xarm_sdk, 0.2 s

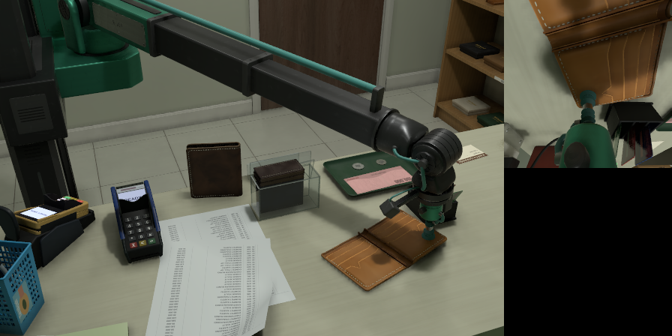R 556 -958 20, 10 3 -99, -30 95 0, 40. Camera -2 -1644 696, 25 81 -53, 95 -31 -3
arm.set_servo_cartesian([555.7, -957.6, 19.5, 179.8, 6.0, -162.6])
arm.set_gripper_position(850)

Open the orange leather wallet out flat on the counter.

arm.set_servo_cartesian([554.7, -957.4, 29.6, 181.6, 6.3, -162.6])
